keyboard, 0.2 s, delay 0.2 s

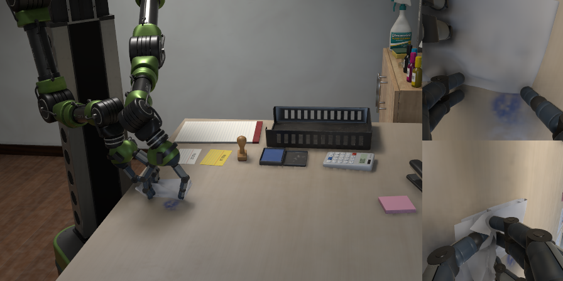R -209 690 1494, 72 68 -16, 67 -74 -10, 0, tips 0 -8 146, 12 4 147, -12 5 148. L -166 696 1408, -3 100 -5, 98 1 -21, 69, tips 0 44 146, 12 -43 147, -12 -43 147. Camera 714, -2 36 93, 100 6 0

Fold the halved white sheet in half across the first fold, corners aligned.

L> z2 index 0 -2 -1
